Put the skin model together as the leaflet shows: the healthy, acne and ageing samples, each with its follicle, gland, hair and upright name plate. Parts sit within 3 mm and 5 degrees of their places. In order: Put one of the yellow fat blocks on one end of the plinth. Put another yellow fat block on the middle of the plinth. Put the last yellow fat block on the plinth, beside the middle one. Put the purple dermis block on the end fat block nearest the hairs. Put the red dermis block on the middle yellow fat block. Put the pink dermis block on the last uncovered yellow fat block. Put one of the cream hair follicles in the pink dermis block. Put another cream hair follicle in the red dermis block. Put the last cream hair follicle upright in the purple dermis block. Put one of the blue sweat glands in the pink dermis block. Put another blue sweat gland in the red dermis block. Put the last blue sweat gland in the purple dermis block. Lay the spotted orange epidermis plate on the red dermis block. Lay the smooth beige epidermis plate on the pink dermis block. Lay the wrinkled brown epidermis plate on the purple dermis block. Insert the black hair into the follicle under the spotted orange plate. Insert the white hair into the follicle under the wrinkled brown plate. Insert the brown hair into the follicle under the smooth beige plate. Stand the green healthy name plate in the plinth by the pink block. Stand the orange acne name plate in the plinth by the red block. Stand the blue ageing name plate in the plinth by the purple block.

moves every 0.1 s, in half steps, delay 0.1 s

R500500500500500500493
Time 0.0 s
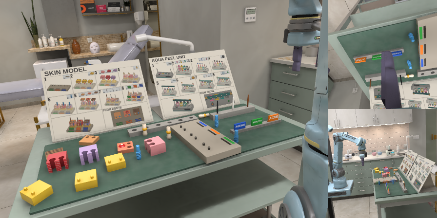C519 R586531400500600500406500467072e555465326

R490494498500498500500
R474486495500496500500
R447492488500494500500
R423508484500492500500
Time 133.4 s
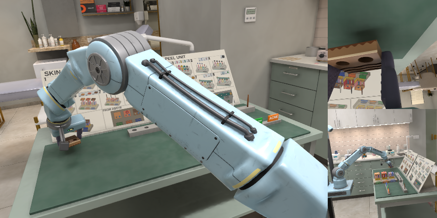C519 R413585425471590531428500431055e483507358

R611478523500462500500
R613478521500460500500
R613478521500460500500
R613478523500460502500
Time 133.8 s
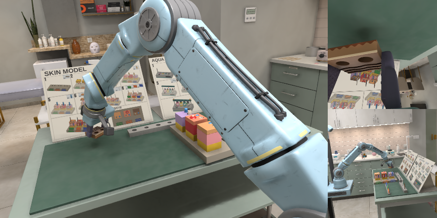C519 R437580430463590522451501413055e507496368

R615480523498460502500
R615480523498460500500
R615480523500460500500
R613480521500462500500
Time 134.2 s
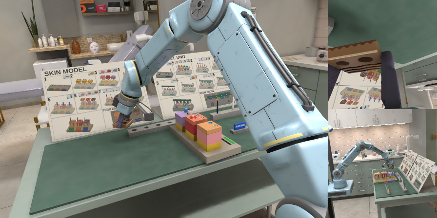C519 R462576434458590510479501402055e531492375

R615480523498460500500
R613480523498460500500
R613482523498460500500
R613480521500462500500
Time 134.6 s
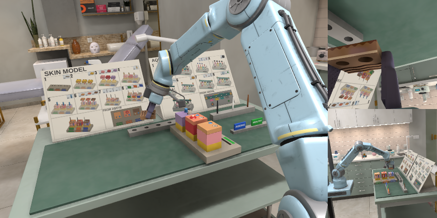C519 R487571439457590497508500400055e551493378

R615480521500462500500
R611484521498462500500
R599490519498466500500
R575500514500476500500
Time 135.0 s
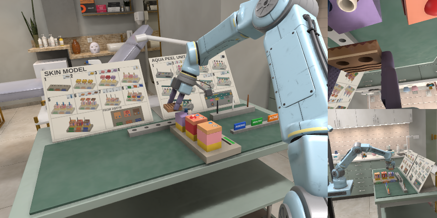C519 R510568443459590485535500406055e564497380

R549512510500490500500
R522514507
hold
hold
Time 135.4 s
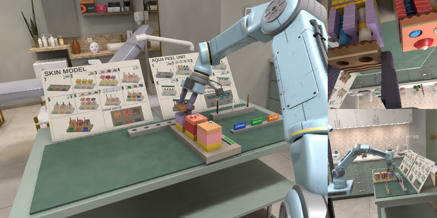C519 R517570444460590483539500408055e567499381

hold
hold
R500502500500500498500
R500504498
R500508500502500498500
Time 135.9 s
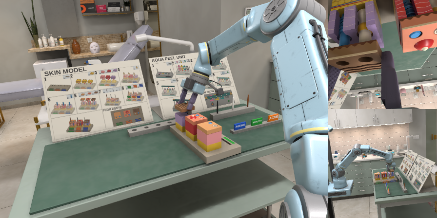C519 R517570444461590483539500408055e566499381

R500510500
R500510500
R500508500
R500508500
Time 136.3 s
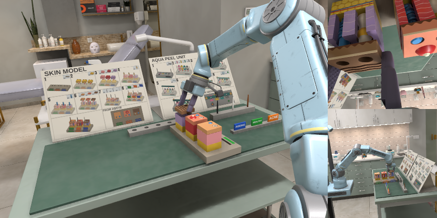C519 R517572444461591484539500408055e566499381

R500510500
R500510500
R500508500
R500506500
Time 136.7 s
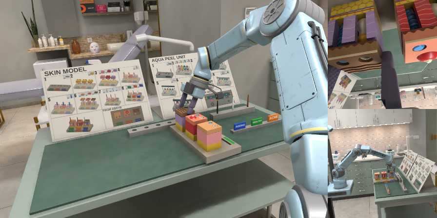C519 R517574444461591484539500408055e567500382

hold
hold
R500500500498500500510
R500500500498500500507
hold
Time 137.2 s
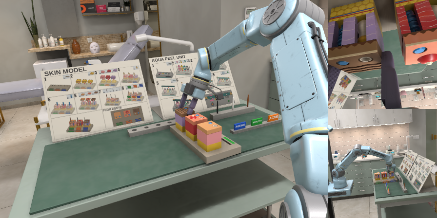C519 R517574444461590483539500408057e567501382

hold
R500500498
hold
R502488498
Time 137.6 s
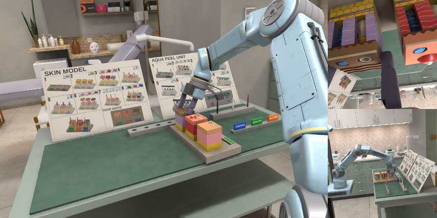C519 R517575444461590483539500408062e567500382

R504468500502502498500
R515458513504508494500
R544468542505520486500
R571486569507530478500
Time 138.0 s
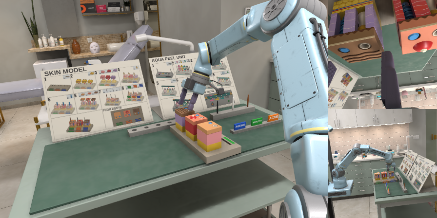C519 R520568446463592486535500406062e565498380

R584500580507534474500
R590508586507536472460
R594514588505538472460
R590514582503536472460
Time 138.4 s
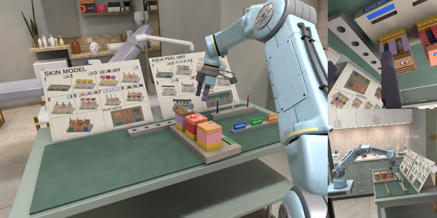C519 R539568463480598498510500400054e562505386

R575514571501530474470
R563516561499526478500
R548522546499520484500
R531526529500512490500
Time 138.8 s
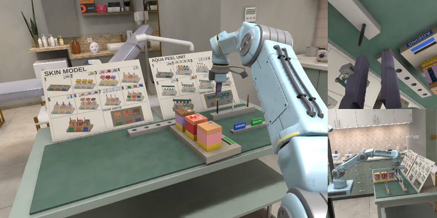C519 R554571478497600501487500401017e557521396

R517518513
hold
hold
hold
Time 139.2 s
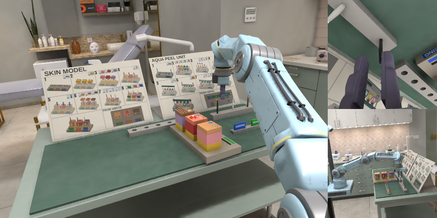C519 R557574480500600500484500401017e557525398

R484506505
R472512507
R472528507
R486540503
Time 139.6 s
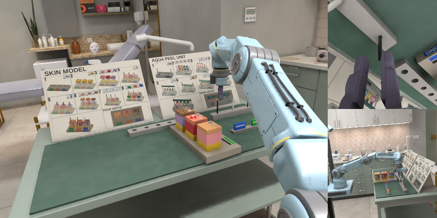C519 R554576481500600501484501401017e554528399

R496546500
R498546500
R500536504
R500524506
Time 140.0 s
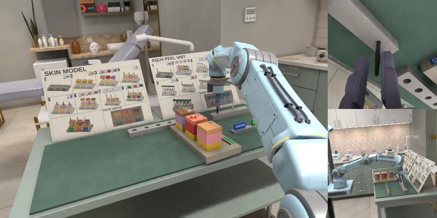C519 R552586481500600500484500401017e555530400

hold
R500504500
hold
R500500500500502500483
